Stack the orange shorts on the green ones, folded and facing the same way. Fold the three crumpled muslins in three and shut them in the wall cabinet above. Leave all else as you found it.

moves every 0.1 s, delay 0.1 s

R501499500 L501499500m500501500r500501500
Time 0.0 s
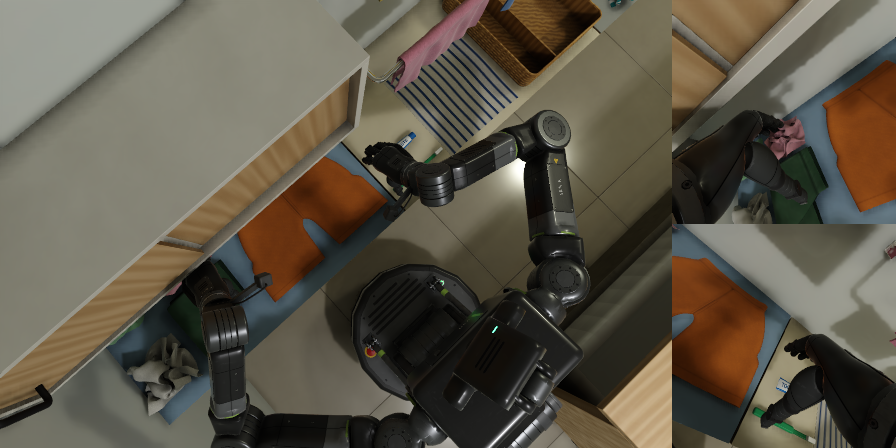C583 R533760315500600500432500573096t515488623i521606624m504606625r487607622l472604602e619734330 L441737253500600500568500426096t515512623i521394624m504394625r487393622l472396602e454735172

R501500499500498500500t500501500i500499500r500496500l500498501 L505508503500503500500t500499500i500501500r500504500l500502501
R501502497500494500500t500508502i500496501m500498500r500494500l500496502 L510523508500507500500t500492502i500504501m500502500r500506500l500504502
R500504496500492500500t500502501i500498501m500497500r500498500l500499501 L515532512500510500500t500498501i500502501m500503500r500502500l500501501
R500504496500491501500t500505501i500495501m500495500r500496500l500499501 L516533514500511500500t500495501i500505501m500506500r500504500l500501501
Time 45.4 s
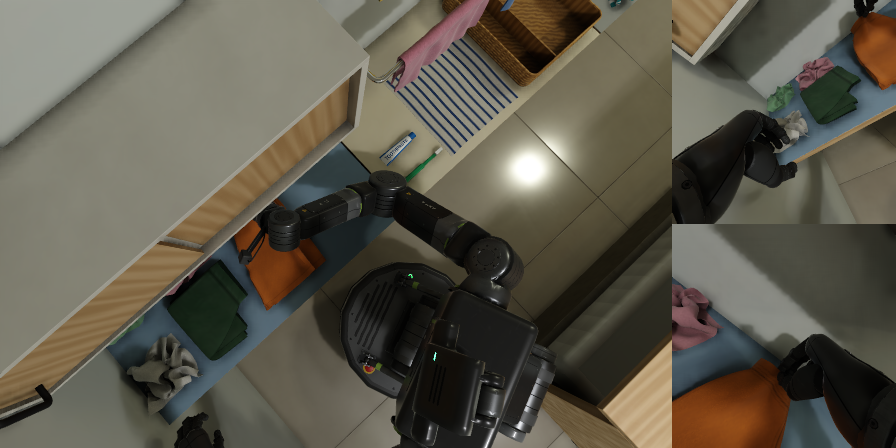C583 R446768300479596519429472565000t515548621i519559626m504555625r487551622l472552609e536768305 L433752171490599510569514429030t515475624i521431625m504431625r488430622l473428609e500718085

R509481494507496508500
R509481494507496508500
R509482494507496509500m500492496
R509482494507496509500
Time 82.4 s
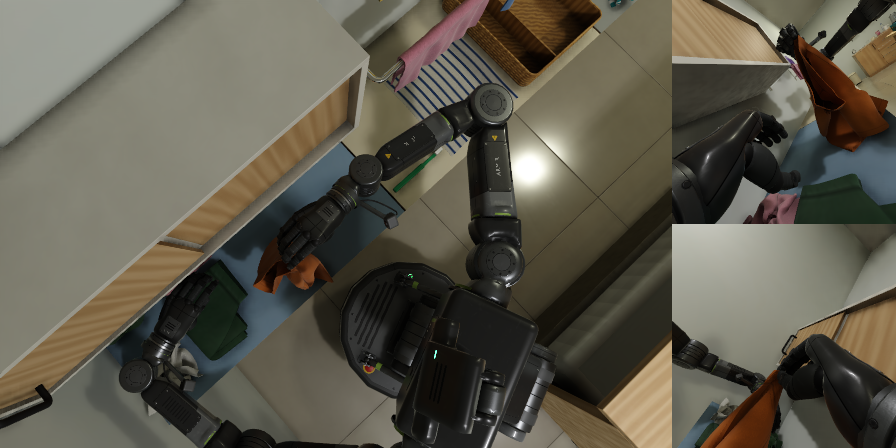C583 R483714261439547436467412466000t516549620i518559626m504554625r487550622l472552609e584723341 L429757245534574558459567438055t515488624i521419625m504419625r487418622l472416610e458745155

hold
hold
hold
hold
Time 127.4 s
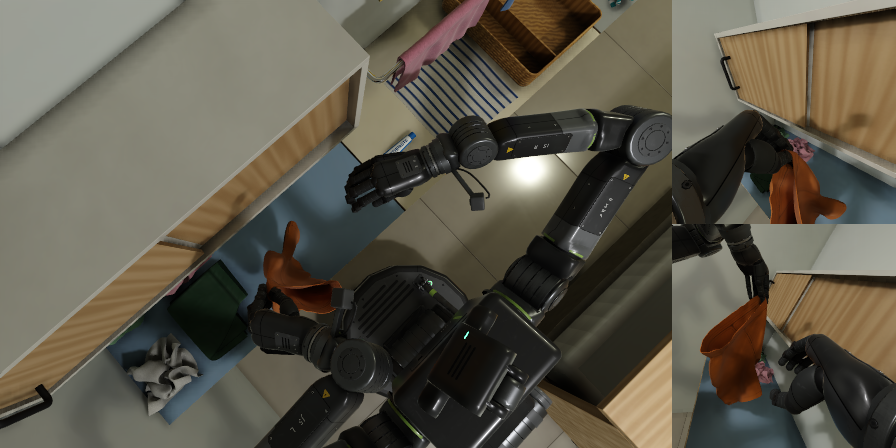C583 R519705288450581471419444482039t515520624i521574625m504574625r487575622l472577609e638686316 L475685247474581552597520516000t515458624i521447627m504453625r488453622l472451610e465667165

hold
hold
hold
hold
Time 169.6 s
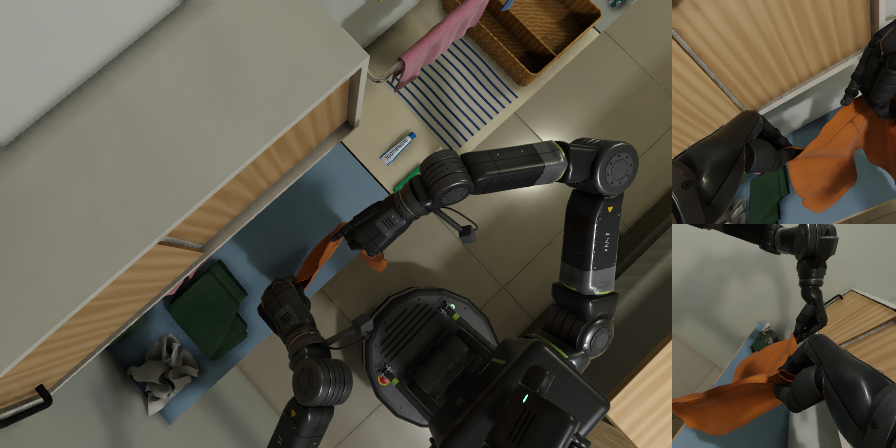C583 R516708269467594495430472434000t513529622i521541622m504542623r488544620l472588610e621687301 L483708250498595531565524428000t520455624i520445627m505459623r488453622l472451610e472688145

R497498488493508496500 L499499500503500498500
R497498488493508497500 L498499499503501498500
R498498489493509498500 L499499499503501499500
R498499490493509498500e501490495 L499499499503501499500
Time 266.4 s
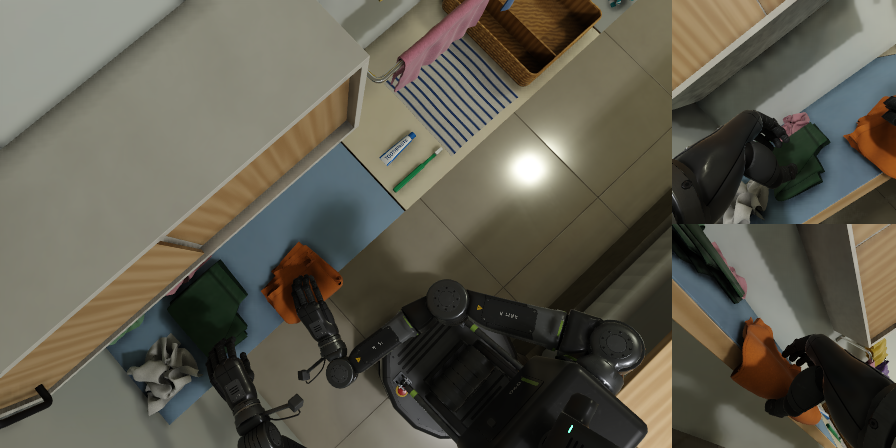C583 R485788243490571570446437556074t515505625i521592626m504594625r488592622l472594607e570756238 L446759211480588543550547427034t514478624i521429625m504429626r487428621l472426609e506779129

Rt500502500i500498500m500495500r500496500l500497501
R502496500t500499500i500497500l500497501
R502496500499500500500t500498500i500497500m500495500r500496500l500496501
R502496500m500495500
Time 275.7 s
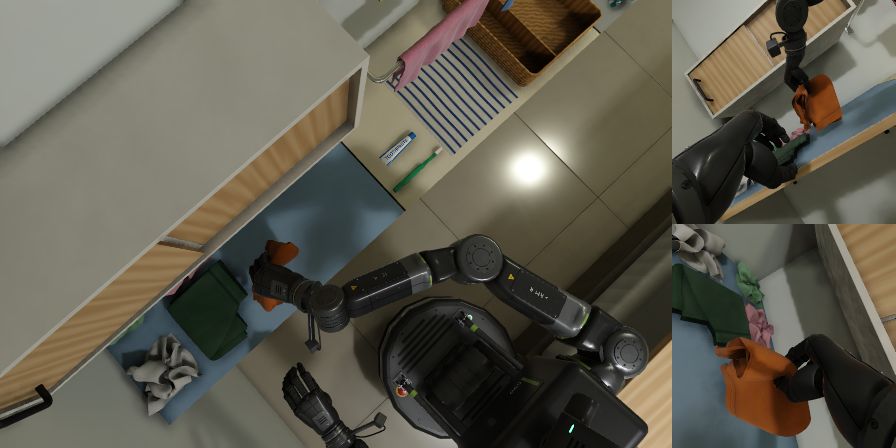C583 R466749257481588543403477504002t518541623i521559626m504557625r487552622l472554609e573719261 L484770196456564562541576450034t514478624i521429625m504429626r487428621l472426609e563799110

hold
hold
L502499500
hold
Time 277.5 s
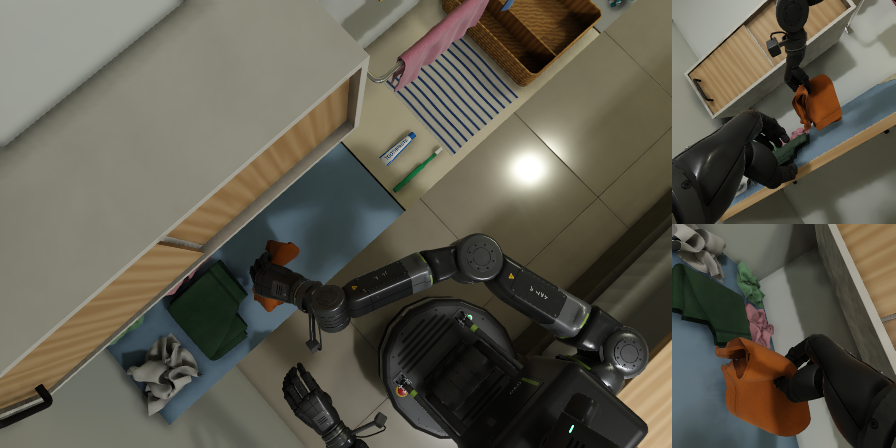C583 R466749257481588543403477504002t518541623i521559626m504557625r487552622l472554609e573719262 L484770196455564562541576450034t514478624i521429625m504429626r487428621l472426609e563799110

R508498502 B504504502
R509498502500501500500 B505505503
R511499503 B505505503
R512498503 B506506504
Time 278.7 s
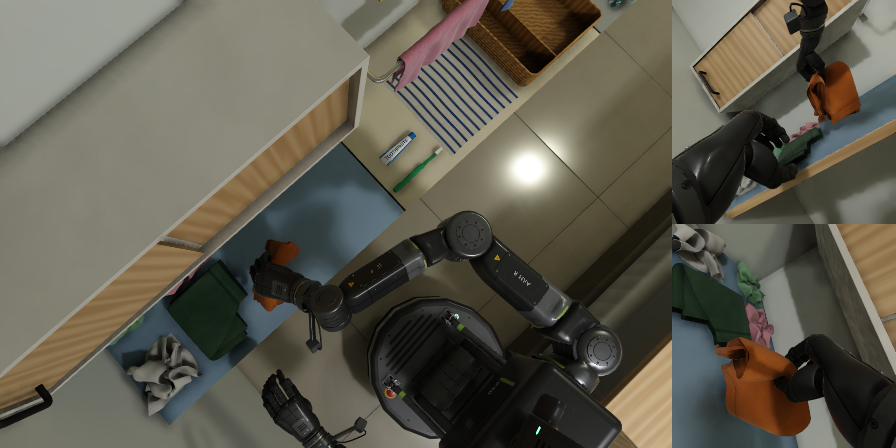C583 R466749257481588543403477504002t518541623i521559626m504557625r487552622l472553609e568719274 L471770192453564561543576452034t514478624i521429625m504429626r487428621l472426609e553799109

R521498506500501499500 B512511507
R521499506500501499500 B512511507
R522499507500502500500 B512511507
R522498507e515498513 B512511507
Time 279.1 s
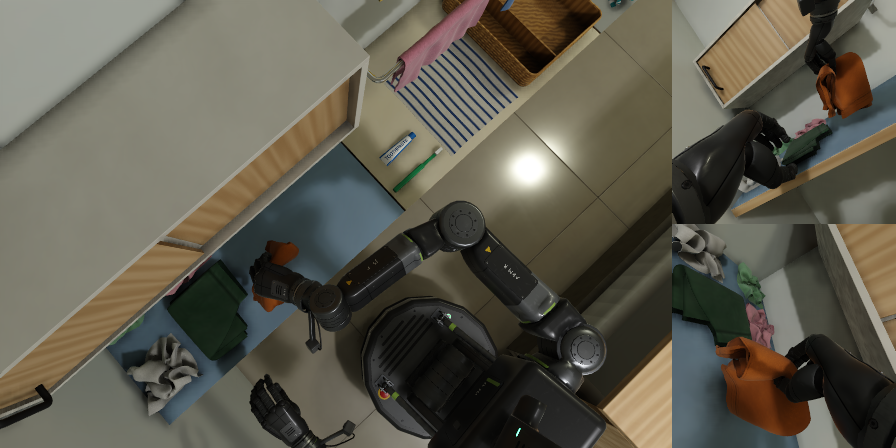C583 R466749257481588543403477504002t518541623i521559626m504557625r487552622l472553609e565719279 L464770189452564560544576453034t514478624i521429625m504429626r487428621l472426609e548799108

R524498507500502500500e516496513 B512512507
R523499507 B512512507
R522499506 B513512507
R523498506500502499500 B513512507
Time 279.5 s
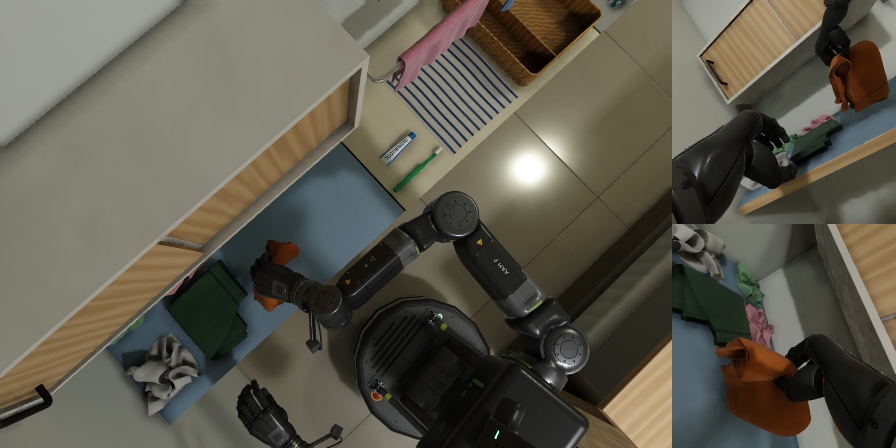C583 R466749257481588543403477504002t518541623i521559626m504557625r487552622l472553609e562719283 L456770186451564559545576453034t514478624i521429625m504429626r487428621l472426609e542799106

R523498507 B513512507
R523498507500502500500 B512511507
R523499507 B512511507
R522499506500501500500 B512511507
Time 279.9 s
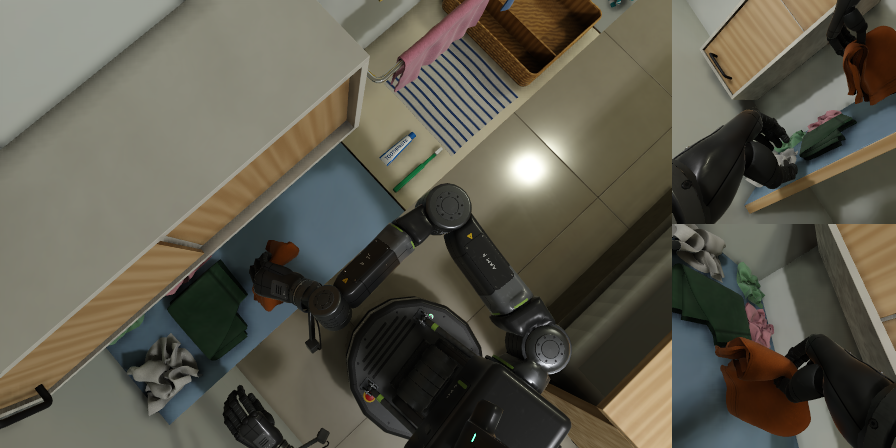C583 R466749257481588543403477504002t518541623i521559626m504557625r487552622l472553609e558719287 L448770183450564558546576454034t514478624i521429625m504429626r487428621l472426609e536799105

R521499506500501500500 B512511507
R521499506500502499500 B512511507
R521498506 B512511506
R519498505500501500500e515497508 B511510506
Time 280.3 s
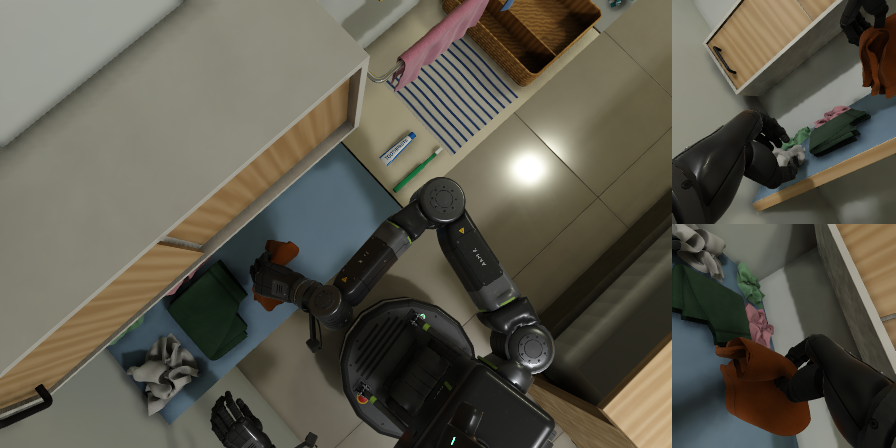C583 R466749257481588543403477504002t518541623i521559626m504557625r487552622l472553609e555720291 L441770180448564557547576455034t514478624i521429625m504429626r487428621l472426609e530799104

R519499506500501500500e514497507 B510510506
R518499506500502500500e513498506 B509509506
R517498505 B509508505
R516498504 B509508505
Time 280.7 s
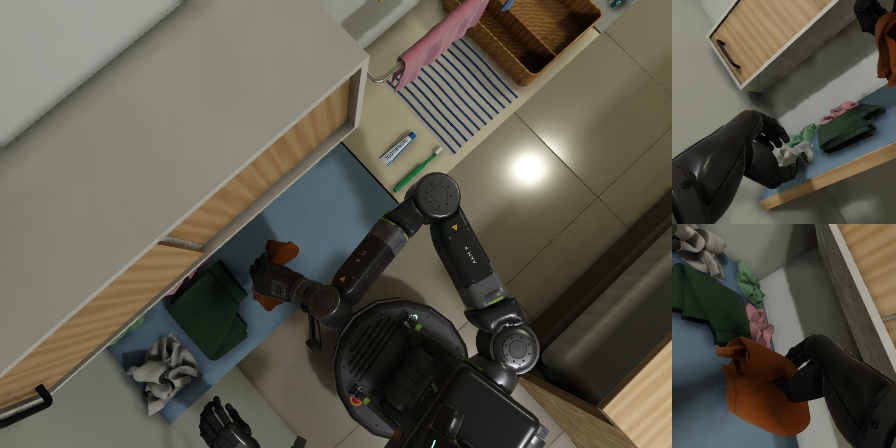C583 R466749257481588543403477504002t518541623i521559626m504557625r487552622l472553609e553719293 L436770177448564556547576456034t514478624i521429625m504429626r487428621l472426609e525799102

R514500504500501500500 B508508504
R513499503 B507507504
R512498503 B507506504
R512498503500501499500 L501498500 B506505504
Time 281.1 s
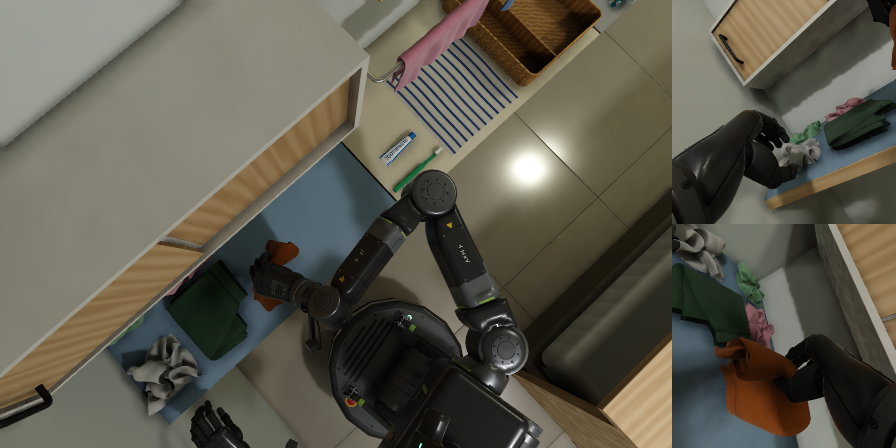C583 R466749257481588543403477504002t518541623i521559626m504557625r487552622l472553609e551720294 L430770175447564555548576457034t514478624i521429625m504429626r487428621l472426609e521798101

R510499503 B505505503
R508499502 B504504502
R507499501 B504503502
R505499501 B503503502
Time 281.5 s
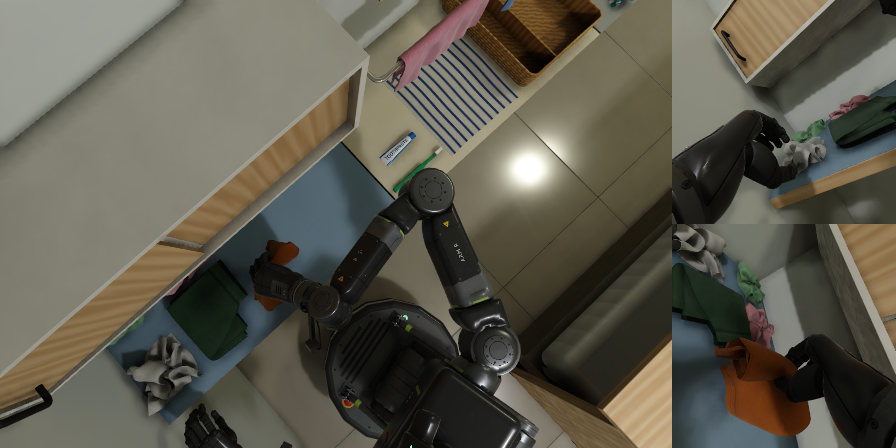C583 R466749257482588543403478504002t518541623i521559626m504557625r487552622l472553609e550720295 L427770173446564554548576457034t514478624i521429625m504429626r487428621l472426609e519798101

R504499501
R503499500
hold
hold
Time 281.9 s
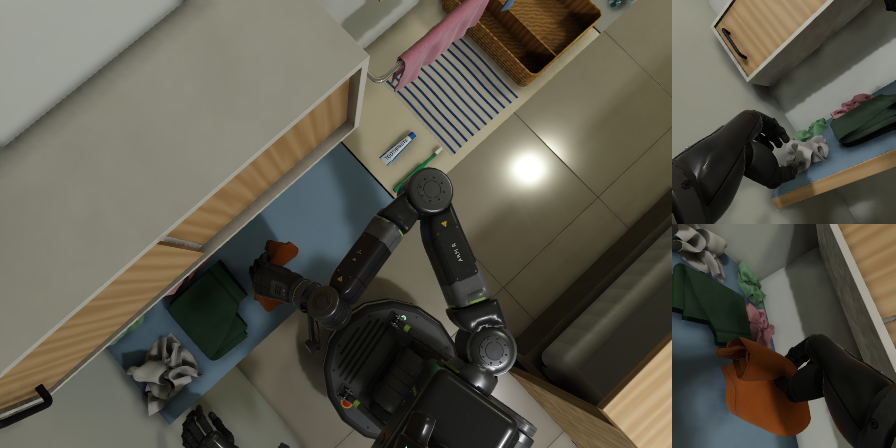C583 R466749257482588543403478504002t518541623i521559626m504557625r487552622l472553609e550720295 L426770172446564554549576457034t514478624i521429625m504429626r487428621l472426609e518798100

hold
hold
R499499501500495499500
R498498502501489499500
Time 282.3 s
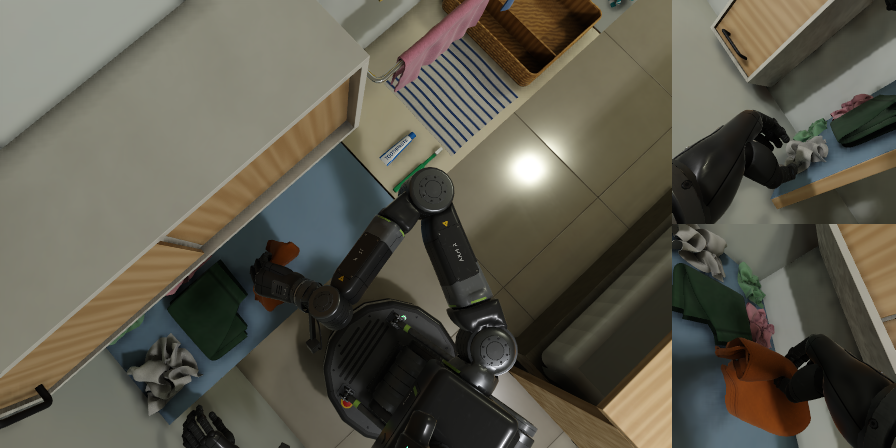C583 R466749257482588543403478504002t518541623i521559626m504557625r487552622l472553609e550720295 L426769172446564554548576457034t514478624i521429625m504429626r487428621l472426609e518798100

R497498503501486499500
R497499503501487498500
R497499503501487498500
R497498502500486499500
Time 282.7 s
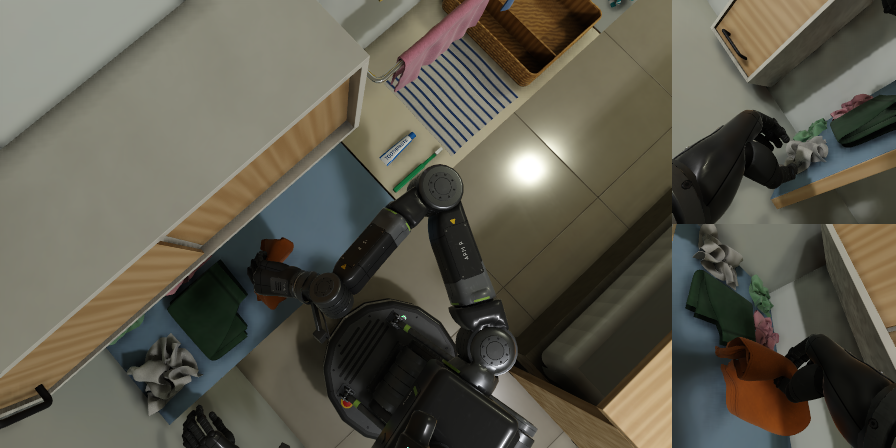C583 R464749258477588541403480486002t518541623i521559626m504557625r487552622l472553609e555720297 L426769172446564554548576457034t514478624i521429625m504429626r487428621l472426609e518798100

R497498503500487499500
R497498503501487498500
R497498503501487498500r500499500
R496498503500487499500
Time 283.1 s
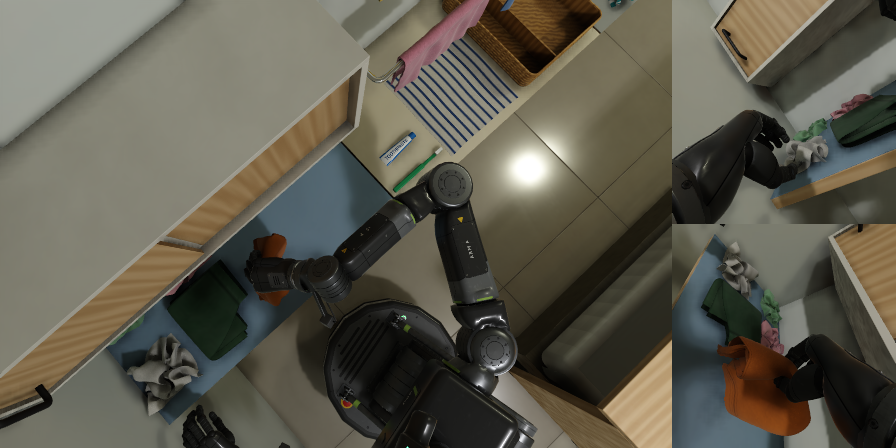C583 R463749259471588537407483467002t518541623i521559626m504557625r487552622l472553609e560720298 L426769172446564554548576457034t514478624i521429625m504429626r487428621l472426609e518798100

R497499503500486499500
R497499503501486498500
R497498503501487498500e502495500
R496498502501487498500
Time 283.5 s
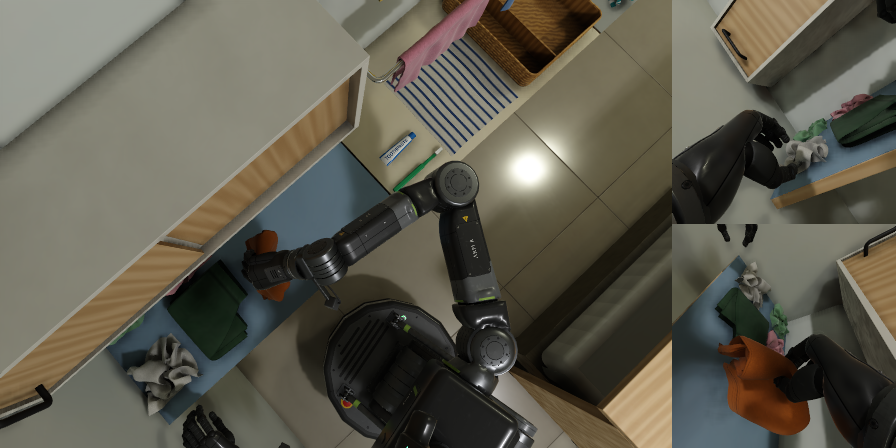C583 R461749260466589531415486449002t518542623i521559626m504557625r487552622l472553609e563720299 L426769172446564554548576457034t514478624i521429625m504429626r487428621l472426609e518798100

R496498502501487499500
R496499503501487499500
R497499503500487498500
R497498503500486498500
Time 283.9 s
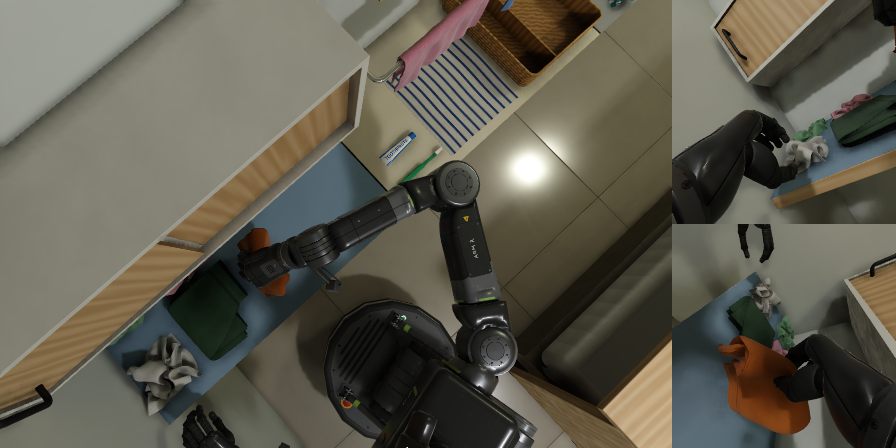C583 R459749261463589526426488434002t518542623i521559626m504557625r487552622l472553609e563719299 L426769172446564554548576457034t514478624i521429625m504429626r487428621l472426609e518798100

R497498502501486498500
R497499502501487499500
R498499501501492499500i499481492
hold
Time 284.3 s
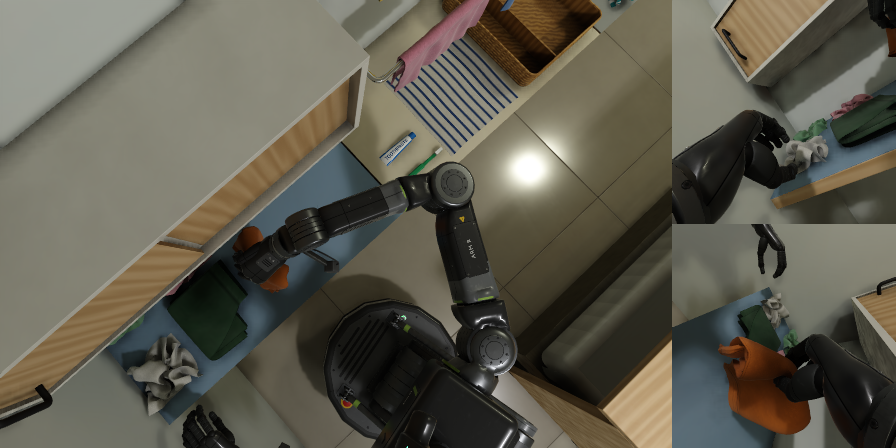C583 R457748262461590518440490420001t519542623i521559626m504557625r487552622l472553609e560721298 L426769172446564554548576457034t514478624i521429625m504429626r487428621l472426609e518798100

hold
hold
hold
hold
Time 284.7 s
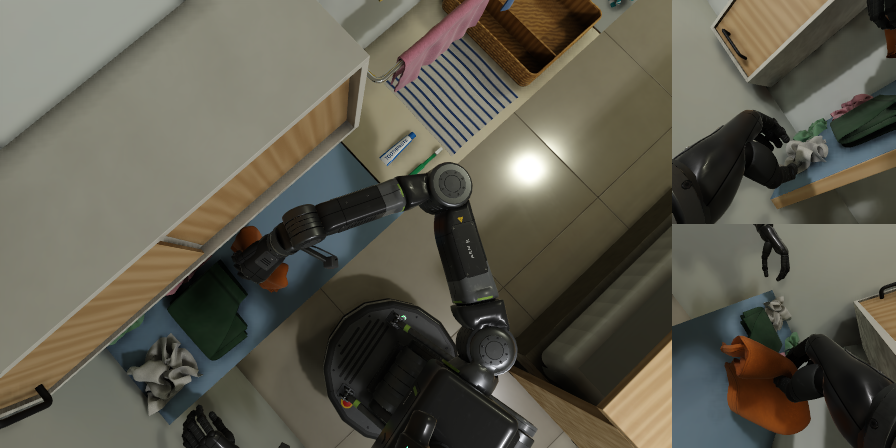C583 R457749262461590518442491419001t518542623i520560626m504557625r487552622l472553609e560721298 L426769172446564554548576457034t514478624i521429625m504429626r487428621l472426609e518798100

hold
hold
hold
hold
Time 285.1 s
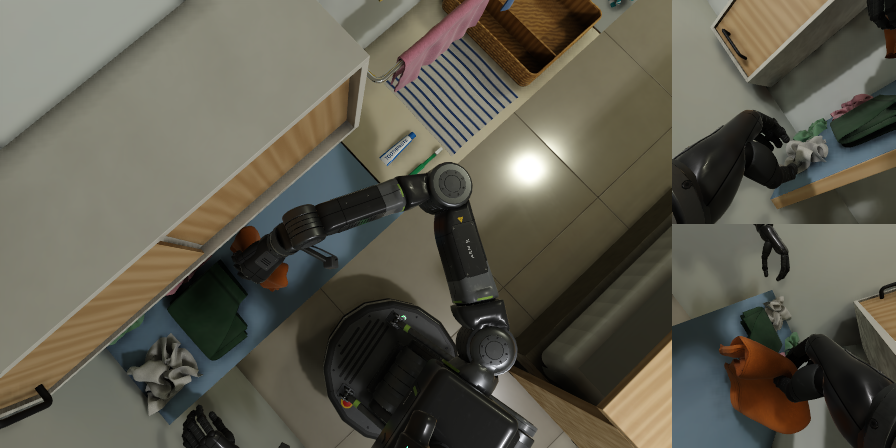C583 R457749262461590518442491419001t518542623i520560626m504557625r487552622l472553609e560721298 L426769172446564554548576457034t514478624i521429625m504429626r487428621l472426609e518798100

hold
hold
hold
hold
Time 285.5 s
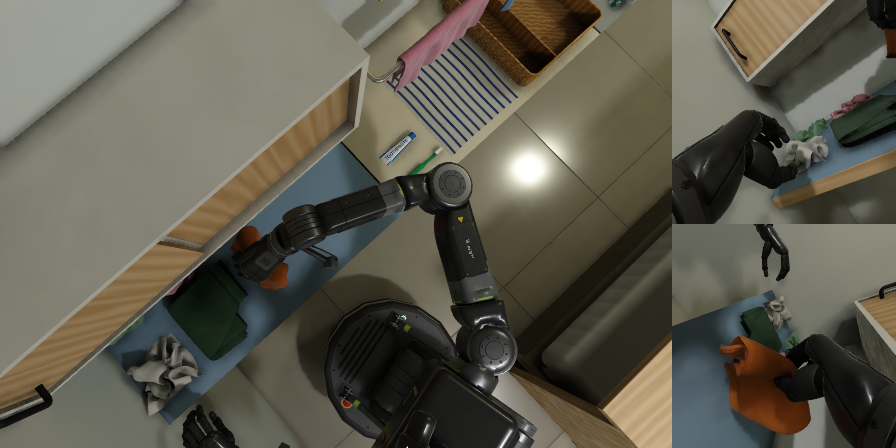C583 R457749262461590518442491419001t518542623i520560626m504557625r487552622l472553609e560721298 L426769172446564554548576457034t514478624i521429625m504429626r487428621l472426609e518798100

hold
hold
hold
hold
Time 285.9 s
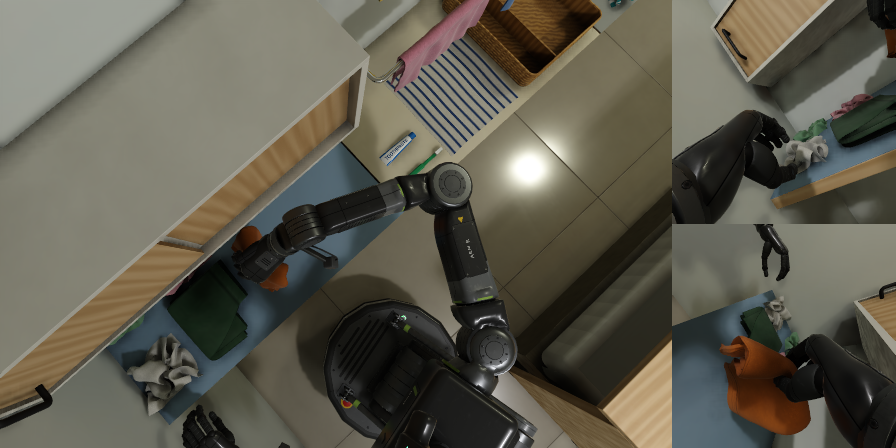C583 R457749262461590518442491419001t518542623i520560626m504557625r487552622l472553609e560721298 L426769172446564554548576457034t514478624i521429625m504429626r487428621l472426609e518798100

hold
hold
hold
hold
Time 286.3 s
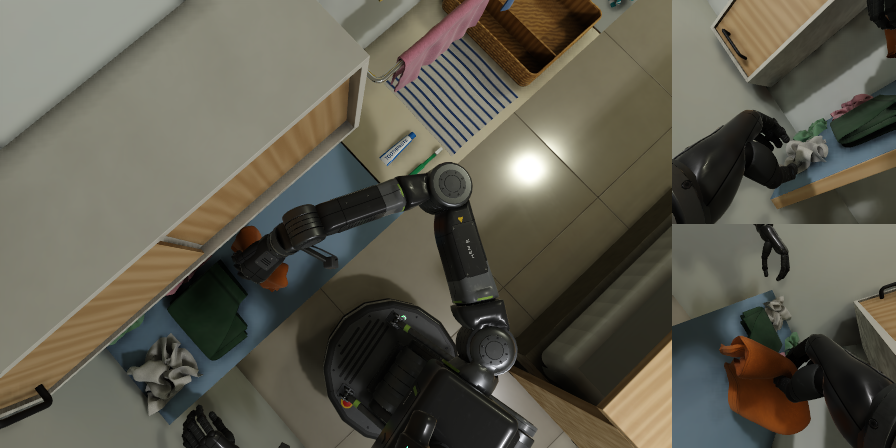C583 R457749262461590518442491419001t518542623i520560626m504557625r487552622l472553609e560721298 L426769172446564554548576457034t514478624i521429625m504429626r487428621l472426609e518798100

hold
hold
hold
R500499499504500497500
R499500499508501495500
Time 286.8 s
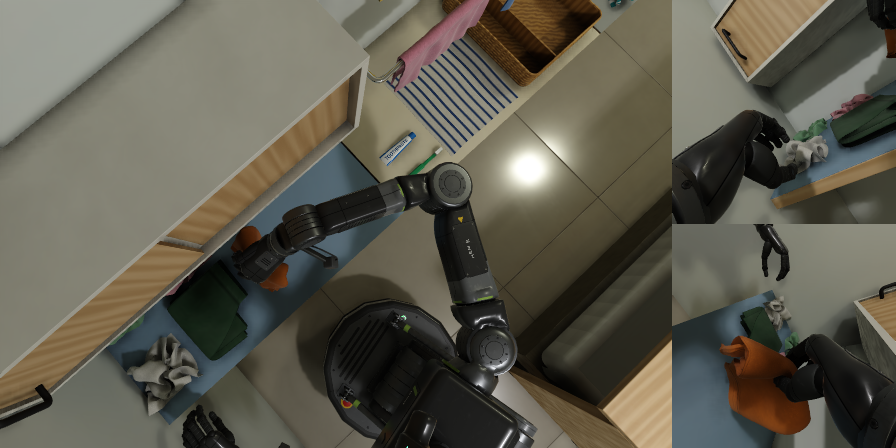C583 R457749262462590518442492419001t518542623i520560626m504557625r487552622l472553609e560721298 L426769172446564554548576457034t514478624i521429625m504429626r487428621l472426609e518798100

R498501497510501493500
R498503497510500493500e485486495
R498503496510500493500
R498503496510501493500
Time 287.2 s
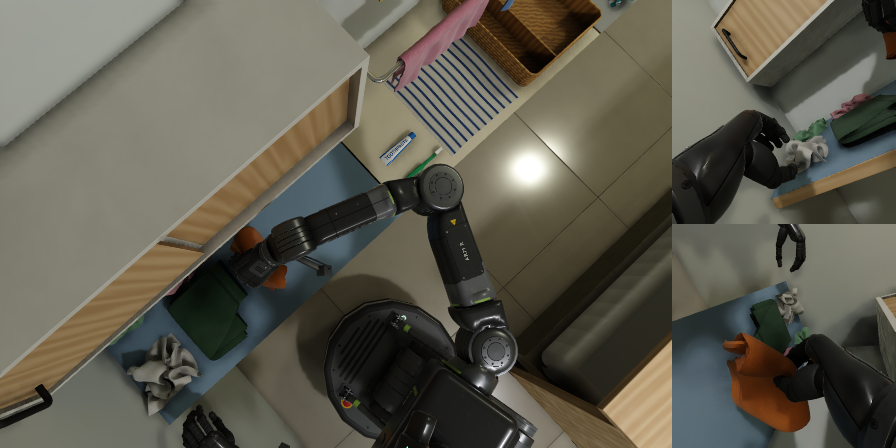C583 R456750262471590531442509419001t519542623i520559626m504557625r487552622l472553609e554716296 L426770172446564554548576457034t514478624i521429625m504429626r487428621l472426609e518798100

R497504496510501493500
R497505496510500493500
R497505495509500493500
R497505495509501493500
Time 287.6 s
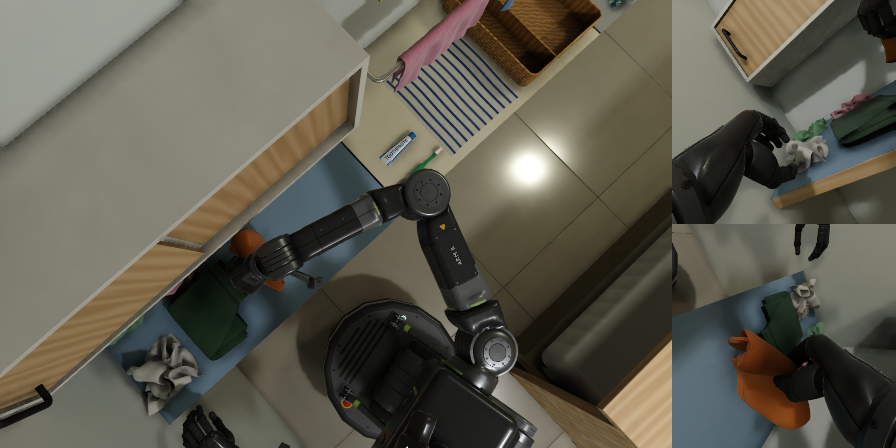C583 R455752261480587544443527422001t519542623i520559626m504557625r487552622l472553609e546712293 L426769172446564554548576457034t514478624i521429625m504429626r487428621l472426609e518799100

R495507494510501493500
R494508493510501493500
R493509491509500493500
R493510491510500493500
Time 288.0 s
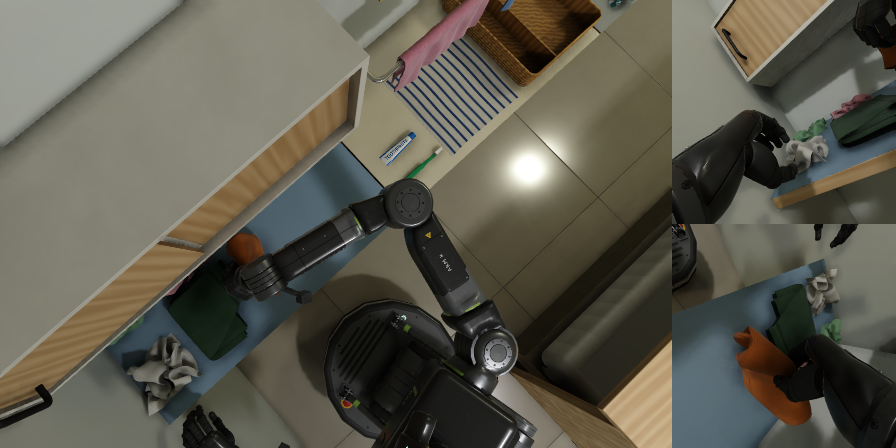C583 R453756259490582556446543428001t519542623i520559626m504557625r487552622l472553609e537709288 L426770172446564554548576457034t514478624i521429625m504429626r487428621l472426609e518799100

R492511491510501493500
R491510490509501494500e476494480
R491510489508500495500
R491508490506500496500
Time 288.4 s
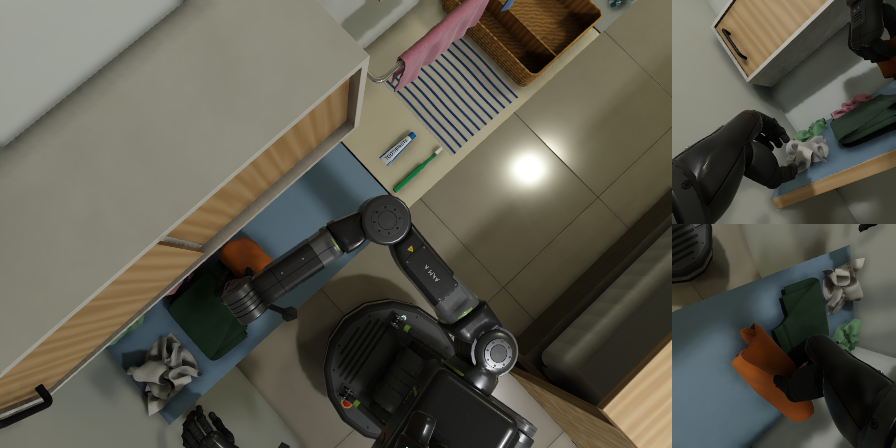C583 R450760256498575566450556434001t519542623i520559626m504556625r487552622l472553609e527707280 L426770172446564554548576457034t514478624i521429625m504429626r487428621l472426609e518798100

R491508491504500497500
R491507492
R491507491
R491507490501500500500
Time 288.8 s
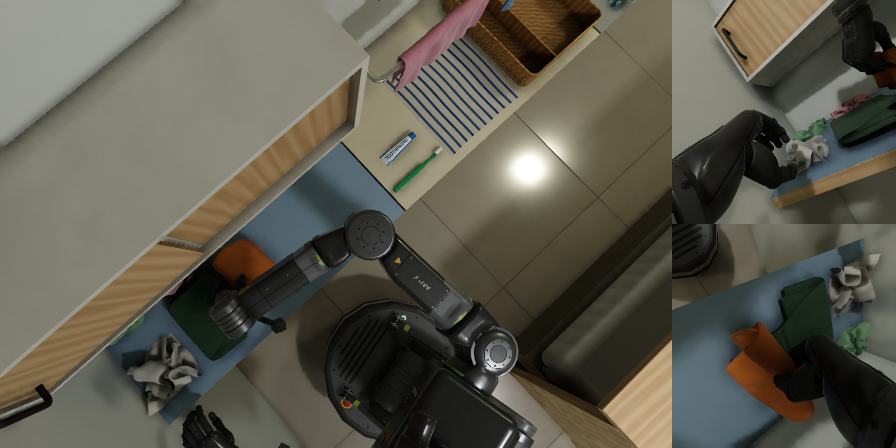C583 R445764252501571571453563438001t519542623i520559626m504556625r487552622l472553609e519708274 L426770172446564554549576457034t514478624i521429625m504429626r487428621l472426609e518798100

R491506489
R491505490
R490504490501500500500
R490504490501500499500
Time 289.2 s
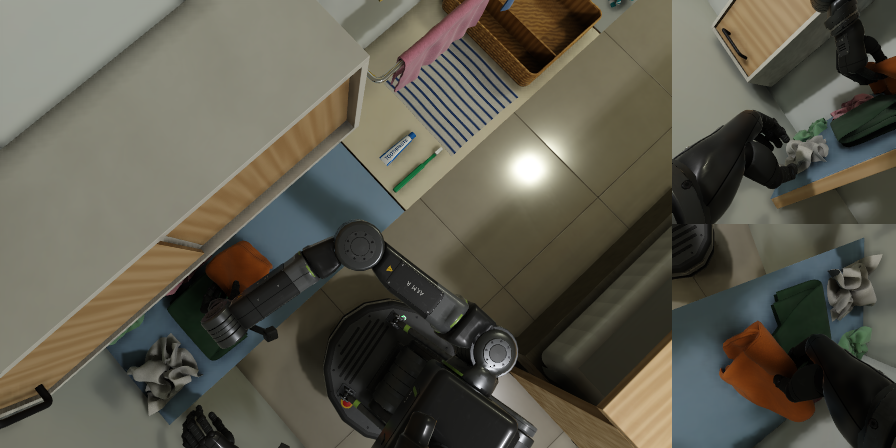C583 R440767247502570571453563439001t519542623i520559626m504556625r487552622l472553609e515710269 L426770172446564554549576457034t514478624i521429625m504429626r487428621l472426609e518798100

R494502494
hold
hold
hold
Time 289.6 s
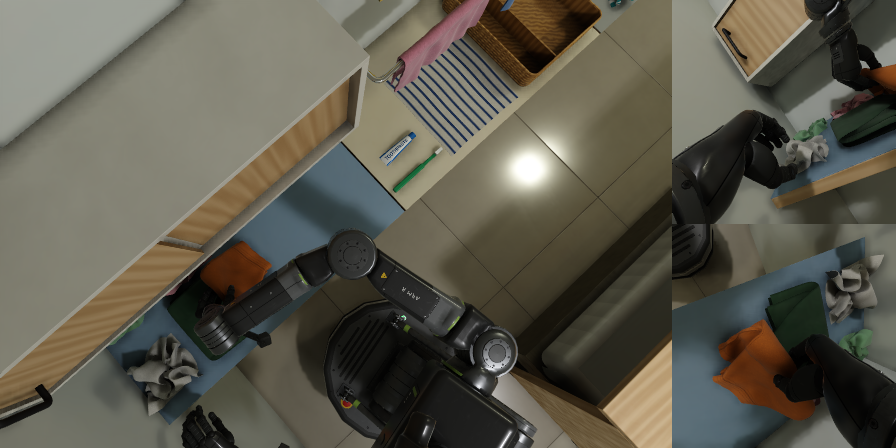C583 R438768245502569572453564439001t519542623i520559626m504556625r487552622l472553609e512711265 L426770172446564554548576457034t514478624i521429625m504429626r487428621l472426609e518798100

hold
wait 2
R498502496
R494505493
R492506491
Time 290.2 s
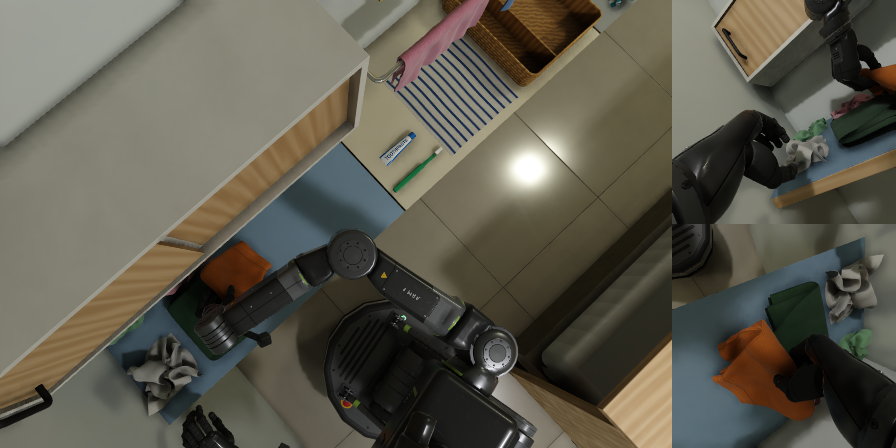C583 R437769245502569572453564439001t519542623i520559626m504556625r487552622l472553609e511712264 L426770172446564554548576457034t514478624i521429625m504429626r487428621l472426609e518798100

R492505491499501501500
R492504491
R492504491
R491504491
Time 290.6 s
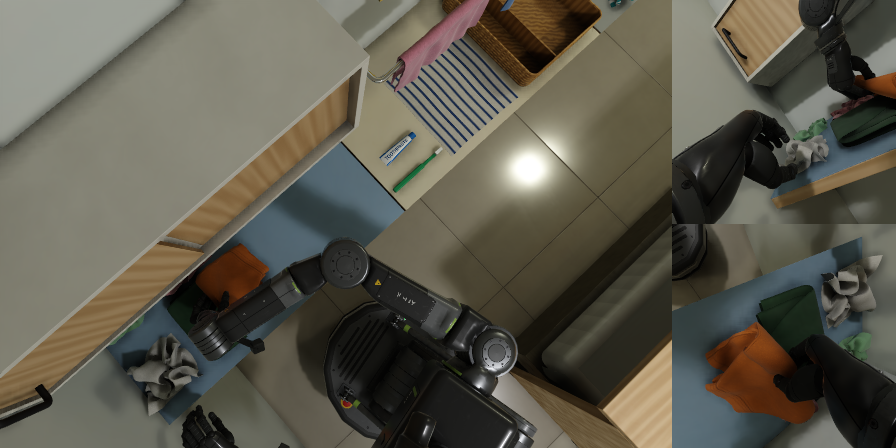C583 R433772241503570571452564439001t519542623i520559626m504556625r487552622l472553609e508714260 L426770172446564554548576457034t514478624i521429625m504429626r487428621l472426609e518798100

R491503490500501501500e493510488
R492502490499501502500
R492502491498501502500
R491501491498500502500
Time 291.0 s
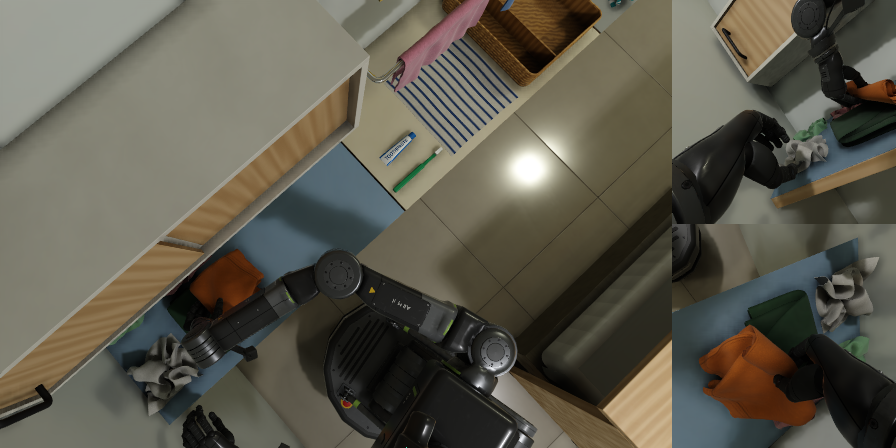C583 R429774237503571571451563439001t519542623i520559626m504556625r487552622l472553609e505717255 L426770172446565554549576457034t514478624i521429625m504429626r487428621l472426609e518799100

R491501490498500502500
R491501490498501502500
R491500490498501502500
R491500491498500502500
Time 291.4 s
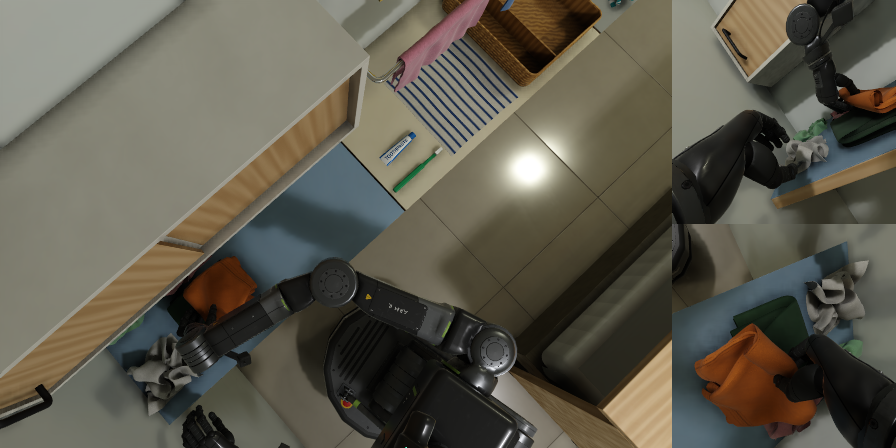C583 R425775233502573569449560438001t519542623i520559626m504557625r487552622l472553609e503719250 L426770172446564554548576457034t514478624i521429625m504429626r487428621l472426609e518799100

R491500491497500502500
R491501491497501503500
R491500491496501504500
R491500491496501504500
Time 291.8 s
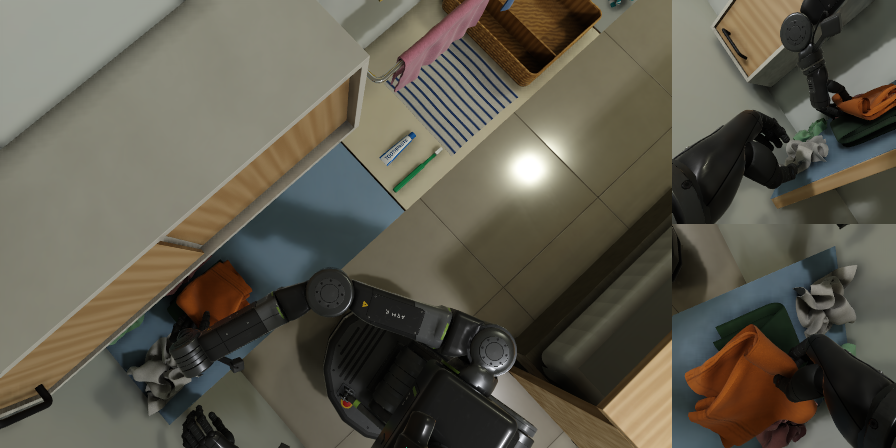C583 R421776228500575566447556436001t519542623i520559626m504557625r487552622l472553609e501720246 L426770172446564554548576457034t514478624i521429625m504429626r487428621l472426609e518799100

R491500491496500503500
R491500490496500503500
R492499491496501504500
R495499494
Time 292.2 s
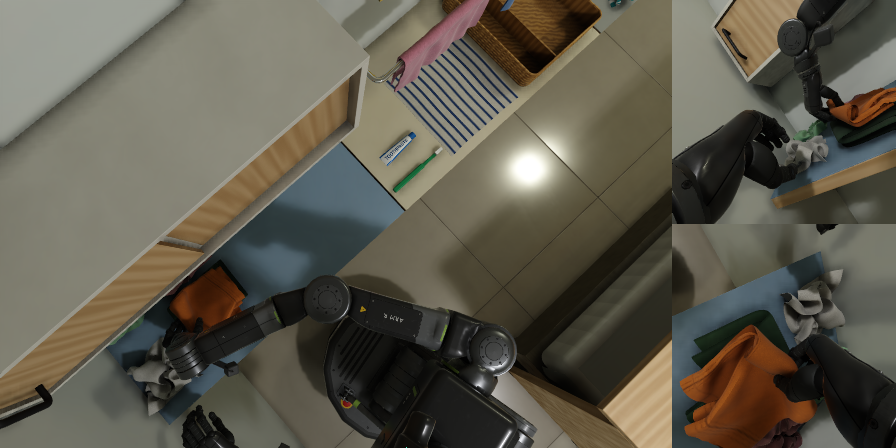C583 R416776224497579561444550434001t518542623i520559626m504557625r487552622l472553609e500722242 L426770172446564554548576457034t514478624i521429625m504429626r487428621l472426609e518799100

hold
hold
hold
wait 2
R501499500499500501500t500523489i500482493l500501500
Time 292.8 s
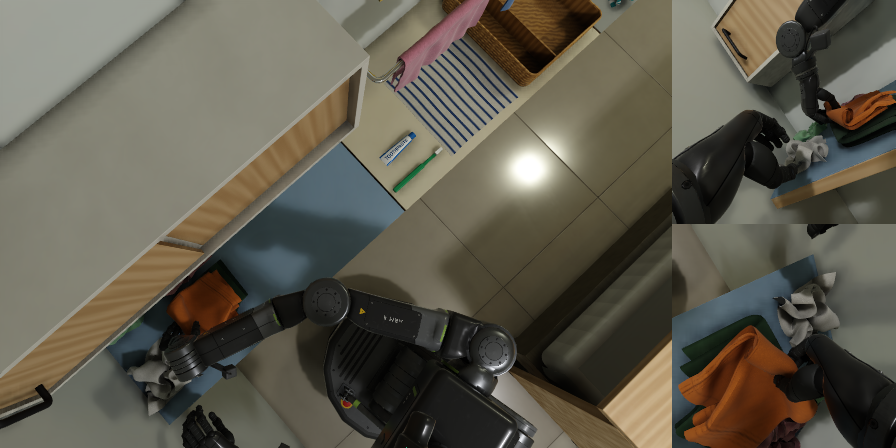C583 R415776223496580560442547433001t518542623i520559626m504557625r487552622l472553609e499722241 L426770172446564554548576457034t514478624i521429625m504429626r487428621l472426609e518799100

R500499500498500502500t499511495i501489496m501497498r500503500l500504500
R500499500497500502500t497496501i501499499m500503500r500507499l499509500
R500499499497500502500t497493501i501500499m500502500r500507499l500506500
R500499499497500503500t496487502i500505500m500507500r501508499l500507500
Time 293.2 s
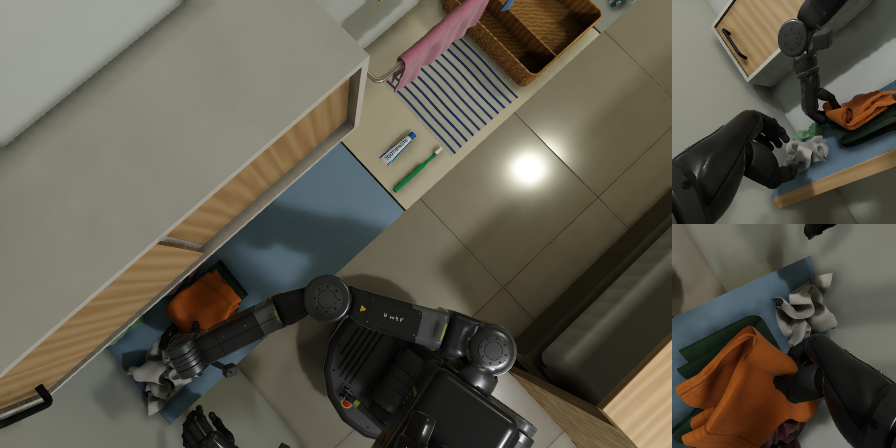C583 R414776223494582557441544432006t517539623i521560626m504559625r487557621l472559609e500723243 L426770172446564554548576457034t514478624i521429625m504429626r487428621l472426609e518799100

R500498499497500503500t497492501i500502500m500503500r500504500l501503500
R500498500497500503500t498490500i500507500m500507500r500507501l500508500
R501499500497500502500t500494500m500505500r500507501l500508500
R501499500t501497500r500506500l500506500
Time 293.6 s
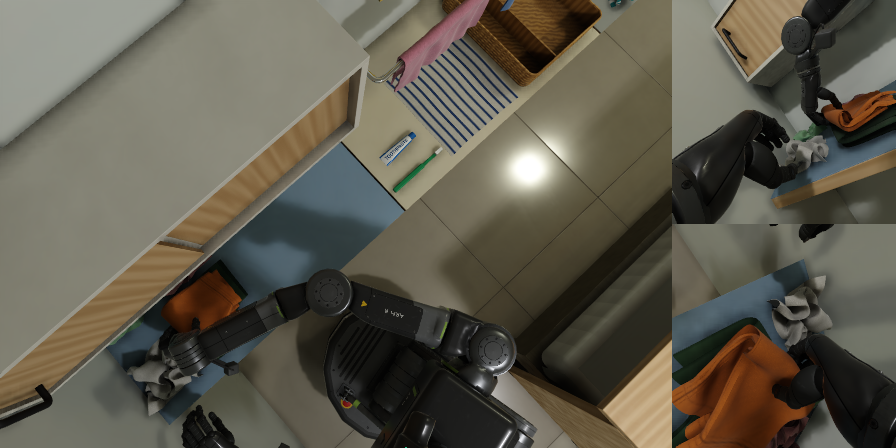C583 R413776222491584554440539430024t514527624i521566625m504566625r487565622l472567609e501723245 L426770172446564554548576457034t514478624i521429625m504429626r487428621l472426609e518799100

hold
hold
hold
R500498499497500503500t500498500i500502500m500502500r500502500l500502500
R498497497494500506500e505501511
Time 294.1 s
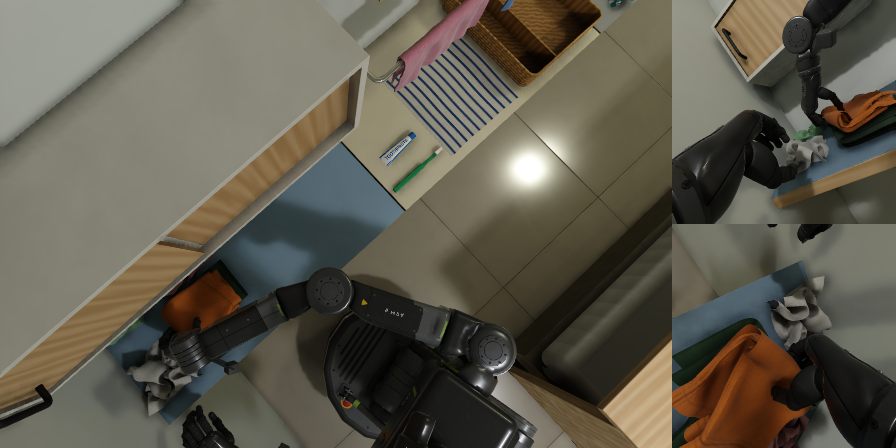C583 R413777222491584553440538430028t515525625i521568625m504568625r487569621l472571609e501724246 L426770172446564554548576457034t514478624i521429625m504429626r487428621l472426609e518799100

R497497497492500507500t500496500i500504500m500504500r500504500l500504500
R497496497492500507500t500498500i500502500m500502500r500501500l500502500
R497496497492500507500t500496500i500504500m500504500r500504500l500504500
R497495496492500507500t500498500i500502500m500502500r500502500l500502500
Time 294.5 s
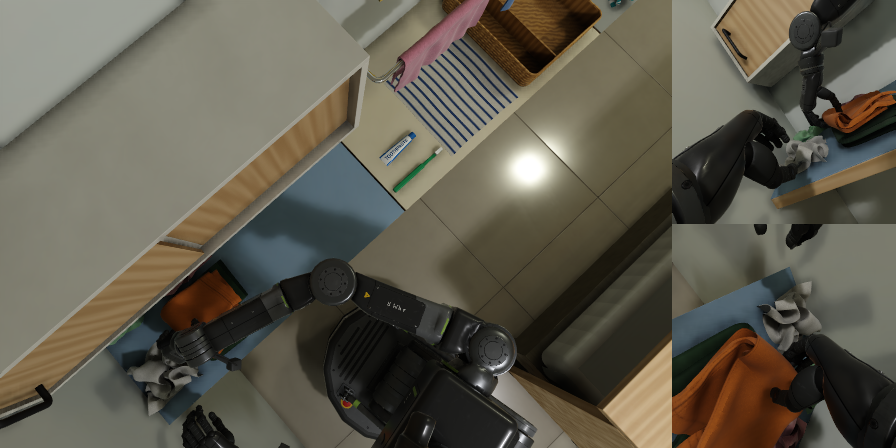C583 R411776220483588544437525427035t515522625i521572625m504572625r487572622l472574609e503725251 L426770172446564554548576457034t514478624i521429625m504429626r487428621l472426609e518798100

R496494495492500507500t500497500i500503500m500503500r500503500l500503500
R496493495492501507500i500501500
R497491495492501507500t500497500i500502500m500502500r500502500l500503500
R499491496493501506500r500502500
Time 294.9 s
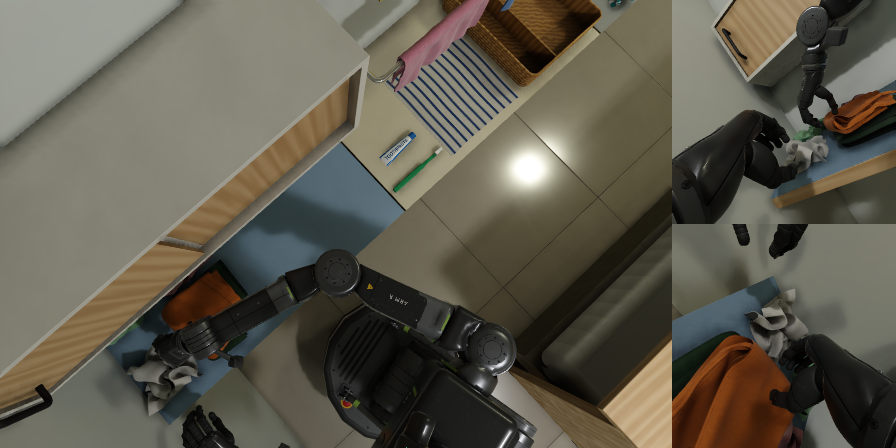C583 R409774218474590534435509425041t515519625i521575626m504575626r487576622l472577609e505728255 L426770172446564554548576457034t514478624i521429625m504429626r487428621l472426609e518798100

R501489497493502505500m500501500
R503486498493504504500
R506483500494505503500e506494512
R508480501494505503500e507492513
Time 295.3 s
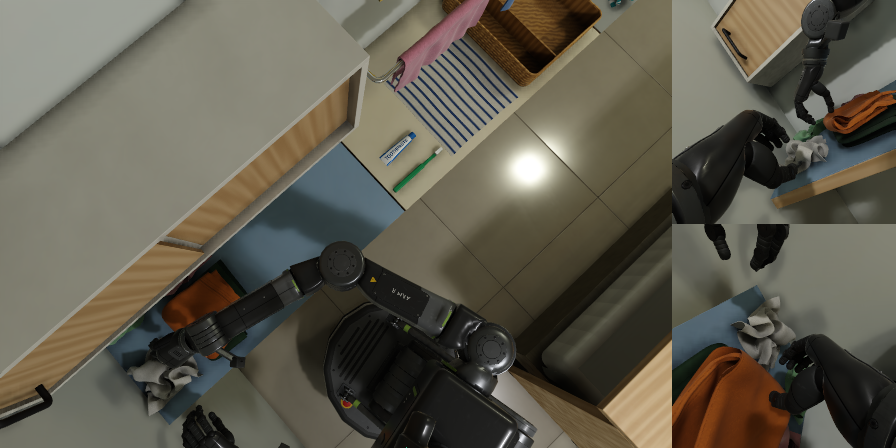C583 R408770216468591525432496427044t514517625i521576626m504577626r487577622l472579609e508729259 L426770172446564554548576457034t514478624i521429625m504429626r487428621l472426609e518798100

R510477501494504503500e509493514
R511476501494504503500e509493513
R508485501
R504494501
